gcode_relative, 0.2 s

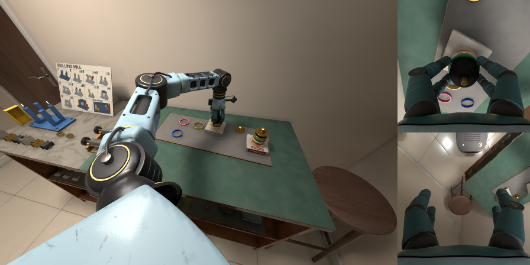R 395 -114 471, 0 0 -100, 0 100 0, 112, tips 19 -66 131, 19 66 131, -19 66 131, -19 -66 131. L 522 474 87, 0 0 -100, -52 -86 0, 44, tips 19 30 131, 19 -30 131, -19 -29 131, -19 30 131. Base. Head 54 44. Camera 102 68 536, 43 58 -69, 80 -59 0

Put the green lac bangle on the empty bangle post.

T2 G91 G1 X0.0 Y0.0 Z0.0 A0.0 B0.0 C0.0 S50.0
T2 M100 (thumb) -0.1 5.3 0.2
T2 M100 (index) 0.0 -5.8 0.3
T2 M100 (middle) 0.0 -6.3 0.3
T2 M100 (ring) 0.0 5.8 0.2
